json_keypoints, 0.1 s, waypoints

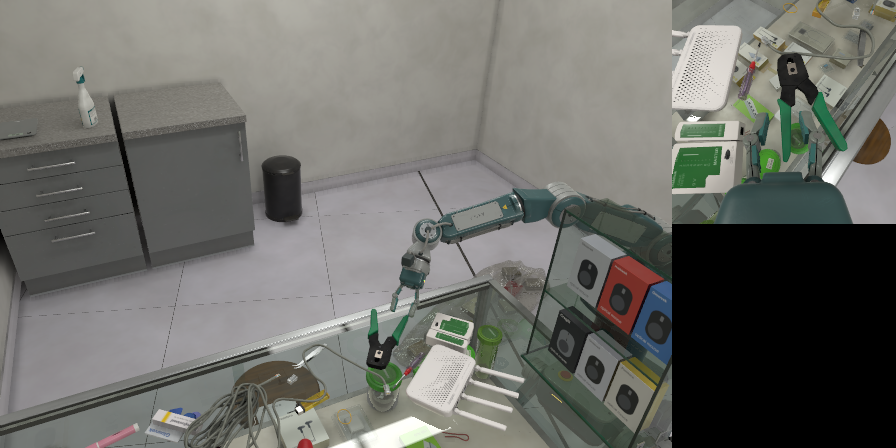R 796 -165 72, 67 42 -61, 54 -84 0, 34. Base. Camera 1461 579 937, -45 -71 -53, -84 54 0
{"arm": {"points": [715.8, -215.4, 145.2, 781.4, -141.9, 71.6, 810.3, -187.3, 71.7]}, "base": [0.0, 0.0, 0.000]}

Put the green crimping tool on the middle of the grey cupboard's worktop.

{"arm": {"points": [729.2, -207.1, 109.2, 795.3, -133.8, 35.8, 823.9, -179.4, 35.8]}}
